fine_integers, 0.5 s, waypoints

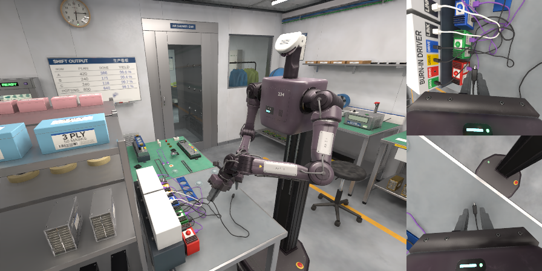R 328 -68 72, -19 -16 -97, -65 76 0, 26. L 554 62 165, 49 -11 -86, -87 -3 -49, 12. Base. Camera 911 737 790, -40 -84 -36, -90 44 -2
32800,-6771,7236,10059,-27221,1304,2587,55352,6237,16504,-19773,19713,-6408,1187,0,0,0

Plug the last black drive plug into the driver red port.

33444,-6230,1275,9821,-27358,1207,2587,55359,6269,16515,-19772,19710,-6410,0,-2,2,2
